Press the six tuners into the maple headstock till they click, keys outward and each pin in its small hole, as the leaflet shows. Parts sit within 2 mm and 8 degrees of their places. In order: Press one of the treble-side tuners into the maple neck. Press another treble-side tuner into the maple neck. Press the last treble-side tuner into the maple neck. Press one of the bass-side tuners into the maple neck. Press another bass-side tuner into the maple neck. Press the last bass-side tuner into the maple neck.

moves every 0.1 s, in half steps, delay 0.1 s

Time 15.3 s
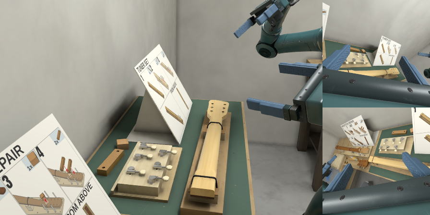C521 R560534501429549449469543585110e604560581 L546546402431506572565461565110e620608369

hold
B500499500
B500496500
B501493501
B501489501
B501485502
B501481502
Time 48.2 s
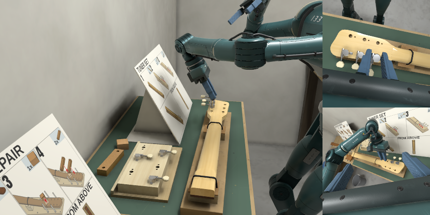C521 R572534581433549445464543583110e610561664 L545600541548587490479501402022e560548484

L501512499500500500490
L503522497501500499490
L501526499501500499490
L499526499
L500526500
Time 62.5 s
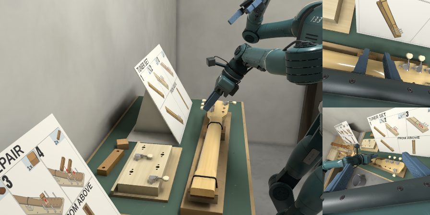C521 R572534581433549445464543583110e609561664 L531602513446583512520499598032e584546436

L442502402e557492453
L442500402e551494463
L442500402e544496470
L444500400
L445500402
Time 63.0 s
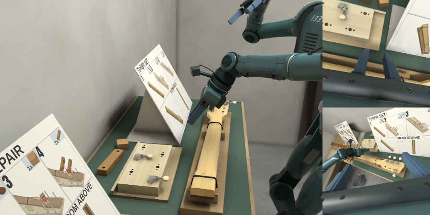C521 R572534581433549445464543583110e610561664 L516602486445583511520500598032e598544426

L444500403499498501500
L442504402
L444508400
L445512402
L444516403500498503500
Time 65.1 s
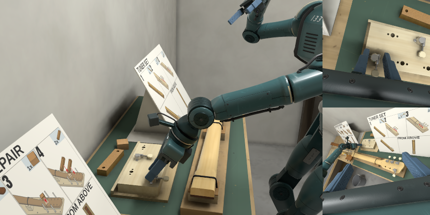C521 R572534581433549445464543583110e610561664 L489618437443582510518500598032e592550431

L500508500
L500506500
L500502500500500500497
hold
L500500500500500500497
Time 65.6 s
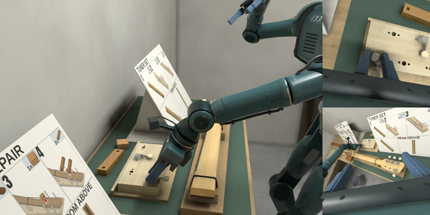C521 R572534581433549445464543583110e610561664 L489619437443582510518500598026e591551431

hold
L500500500500500500497
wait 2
L501490499500500500497
L501476499
L500454500
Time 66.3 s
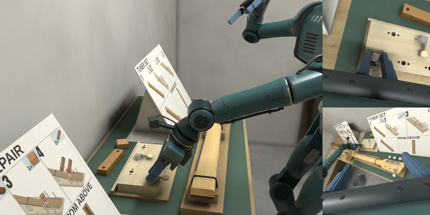C521 R572534581433549445464543583110e610561664 L489617437443582510518500598022e592550430

L503438506
L512434520
L522438538
L536452560
L549466581500502500500
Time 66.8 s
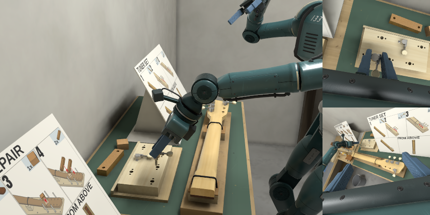C521 R572534581433549445464543583110e610561664 L494601445443582510518500598022e598545426

L556478597
L559484603
L562492603
L562496603501502499500e499494499
L561498604e487494504
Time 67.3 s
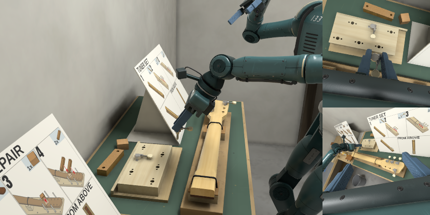C521 R572534581433549445464543583110e610561664 L510597472443582510519501598022e602543424

L562498605e477496509
L563502604e470500516
L561500604e461498523
L561500604501502499500e451498530
L562500603e444498540
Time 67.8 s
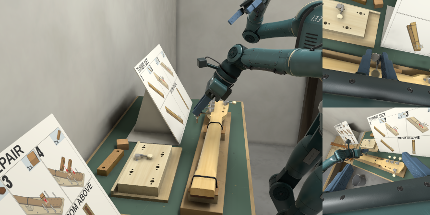C521 R572534581433549445464543583110e610561664 L526597501443582511520500598022e593543429

L562500603e435500549
L562500603e427502566
L561500601500502500500e426502576
L559500603e427504588
L561502601501502499500e430504600
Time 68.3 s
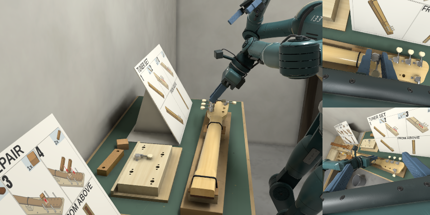C521 R572534581433549445464543583110e610561664 L543597529444582512521500598022e574543448

L558504596e440504604
L546508579
L535512559
L520514534
L509512514
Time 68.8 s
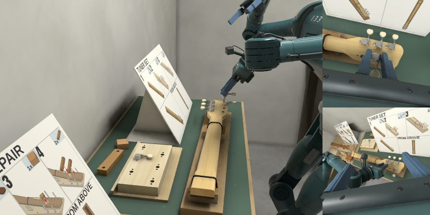C521 R572534581433549445464543583110e610561664 L554599549444582513521499598022e563546470

L503508503
hold
hold
hold
L499510499499502501490
L499522499499502501490
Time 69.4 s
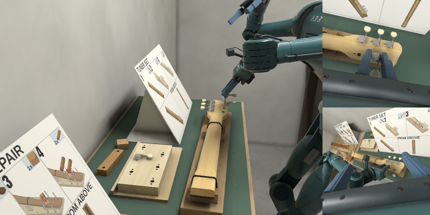C521 R572534581433549445464543583110e610561664 L554601549444582513522500598022e563547471

L499528499500500500490
L500526500
L500526500
L500526500
L500522500
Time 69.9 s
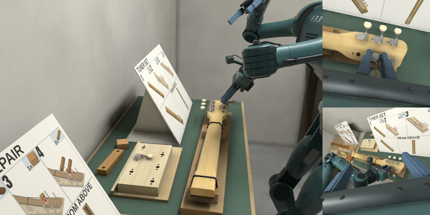C521 R572534581433549445464543583110e610561664 L554608549444582513522500598021e563552471

L500520500
L499520501
L496518501e500506503
L496522501e500504503
L493526501
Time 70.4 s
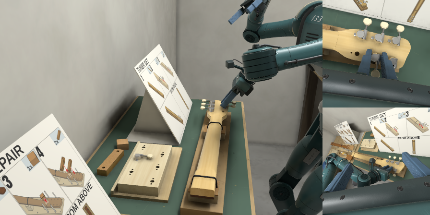C521 R572534581433549445463543583110e610561664 L554611549443581513522500598022e563553472

L493526501
L493524501
L496516501
L497508500
L500502500
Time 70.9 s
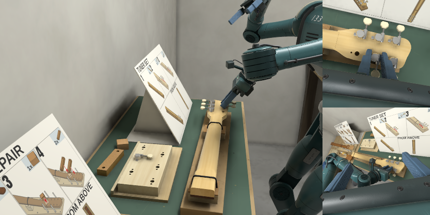C521 R572534581433549445464543583110e610561664 L554611549443581513522500598022e563553472

L500496500
hold
hold
L500496500501500501510
hold
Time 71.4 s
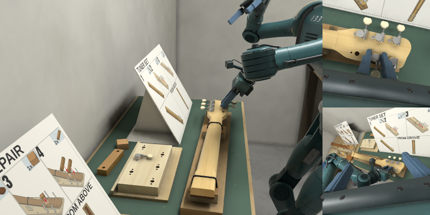C521 R572534581433549445464543583110e610561664 L554611549444582513522500598022e563553472

L500496500
hold
L500500500
L500492500
L500484500
L496472493
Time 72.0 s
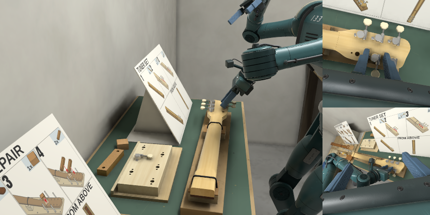C521 R572534581433549445464543583110e610561664 L554609549443581513522500598032e563552471

L490464485
L474468466
L460478447e526476433
L445488427e540478413
L438496414e551484410
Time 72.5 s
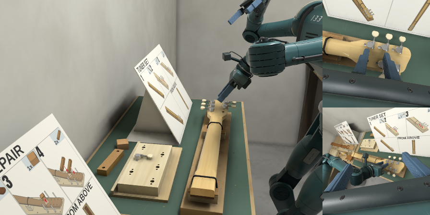C521 R572534581433549445464543583110e610561664 L547602540443581513522500598032e569546456

L434500407499498501500e557490413
L433500409e560494419
L431500410e559496431
L431500410501498501500e553496446
L428502413e545498460
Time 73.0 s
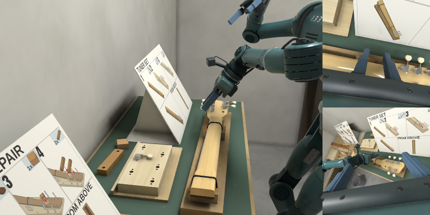C521 R572534581433549445464543583110e610561664 L529601515443581512521500598032e584544436

L426502416e536498468
L423500419500498503500e524496479
L421500420
L419502423
L414506425
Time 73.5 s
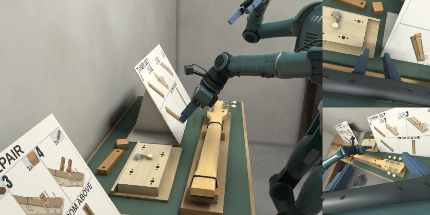C521 R572534581433549445464543583110e610561664 L508602492442580512520500598032e590543431

L413512429499498501500
L413516432
L416524437
L422528443
L440530455500500503500
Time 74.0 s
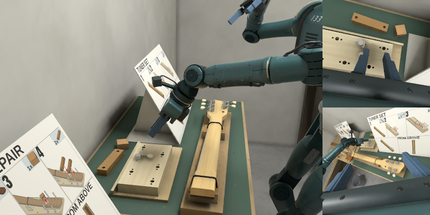C521 R572534581433549445464543583110e610561664 L485606473441580511519500598032e583546437

L459530471
L479526488
L491518497
L499510501
hold
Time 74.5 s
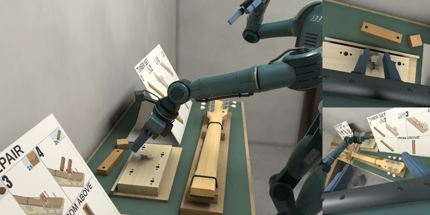C521 R572534581433549445464543583110e610561664 L477612467440579511519500598032e580549441

hold
hold
L503508500500498500500e496496501
L503514500
L503520500500498497500
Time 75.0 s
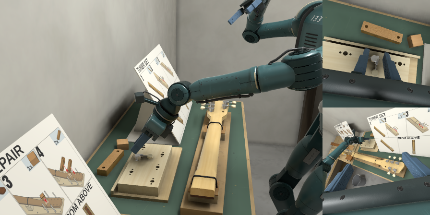C521 R572534581433549445464543583110e609561664 L478614467440579510518501598032e580549441

L503522500
L501520501500500500500
L500514500500500500497
L500510500500500500500
L499504501500500500497
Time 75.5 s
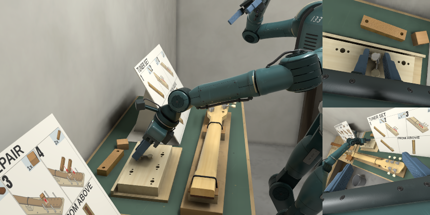C521 R572534581433549445464543583110e609561664 L478619467441580510517500599028e579551442

L500502500500500500497
L500502500500500500497
L500502500500500500497
L500502500500500500497
L500502500500500500497
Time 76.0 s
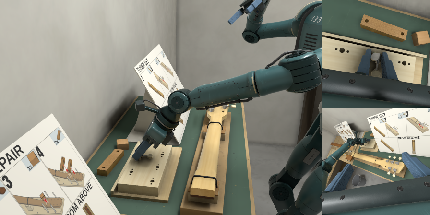C521 R572534581433549445464543583110e609561664 L478619467441580510517500599022e579551442

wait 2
L500490500500500500497
L500476500
L500454500
L504438504
L517432514
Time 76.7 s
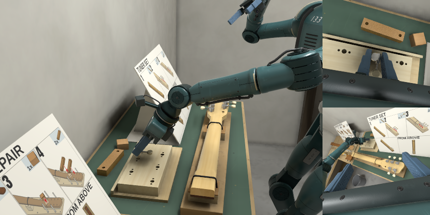C521 R572534581433549445464543583110e609561664 L478612467441580510517500599022e581548440

L534438525
L557450542500502500500
L576464560
L587478571e529484476
L590486577
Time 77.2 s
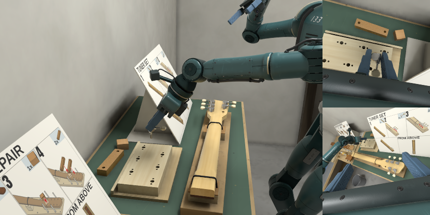C521 R572534581433549445464543583110e610561664 L492598478440580510518501598022e589542433

L590494580501502499500
L590500582
L590502582
L589500584499502499500e482494516
L586500587
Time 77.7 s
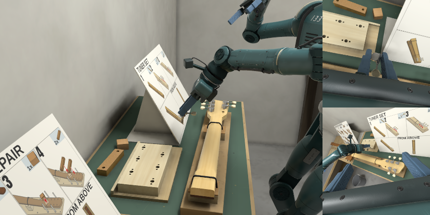C521 R572534581433549445464543583110e610561664 L517597500441580511519500598022e589541432

L584500588501502499500
L583502587501502499500
L582502588
L579502588500502500500e439498569
L574502584e439498580
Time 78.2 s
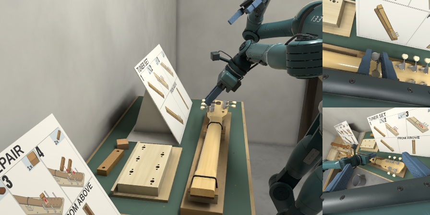C521 R572534581433549445464543583110e610561664 L539597524441580512520500598022e575542446

L563508567499502499500e448504576
L547514552
L527516529
L511514511
L503508503
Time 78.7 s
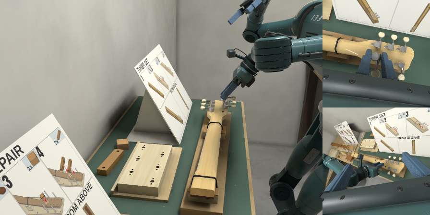C521 R572534581433549445464543583110e610561664 L552600539441580512521501598022e567544460

hold
hold
hold
L497508500503502500490
L497518500503502500490
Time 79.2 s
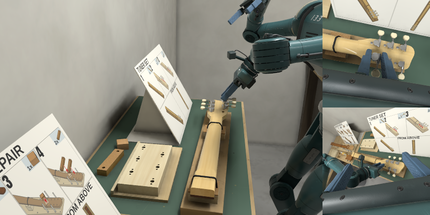C521 R572534581433549445464543583110e610561664 L552601539441580513522500598022e567545460

L500524500500502500490
L501526501
L499526501
L500524500
L500522500
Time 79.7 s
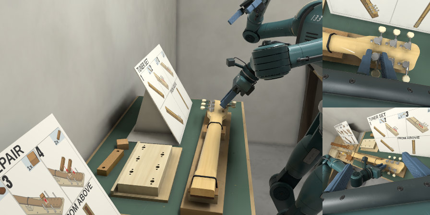C521 R572534581433549445464543583110e610561664 L552608539441580514523500597022e567549460

L500522500
L499520501e499508504
L496518501e499506504
L496520501e499504504
L493526501
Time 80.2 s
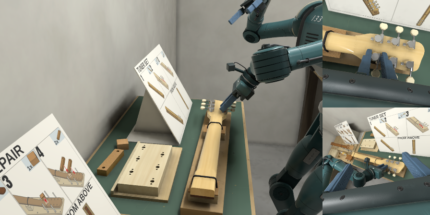C521 R572534581433549445463543583110e610561664 L552611539440579514523500597022e567551461

hold
hold
L496514501
L499506501
L499500501
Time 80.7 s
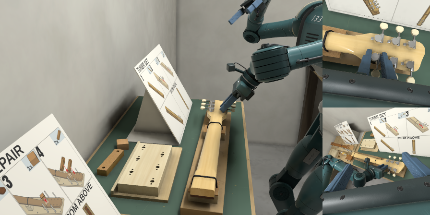C521 R572534581433549445464543583110e610561664 L552611539441579513523501597021e567550461

L500496500
L500494500
hold
L501494501501500501500
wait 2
L500494500501500501510
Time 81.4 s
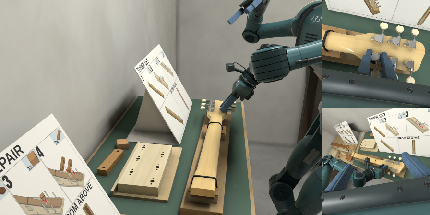C521 R572534581433549445464543583110e610561664 L552611539442580513523500597022e567550461

hold
hold
hold
L500502500
L500496500
L500488500
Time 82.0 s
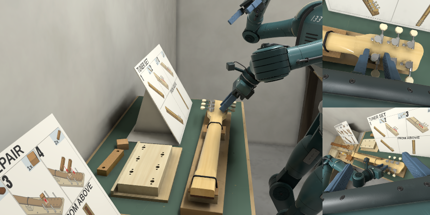C521 R572534581433549445464543583110e610561664 L552610539441580514523500597032e567550460

L500476500
L500464500
L503456500
L506450500
Re500500500 L511442500e499462501
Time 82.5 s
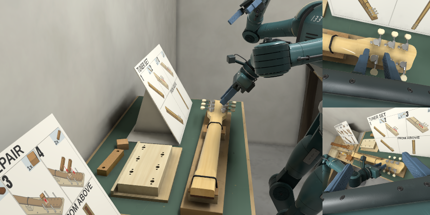C521 R572534581433549445464543583110e610561664 L552601539441580514523500597032e567545459

L518438501e499458504
L520440503e499462504
L518444501
L516458501
L511474500
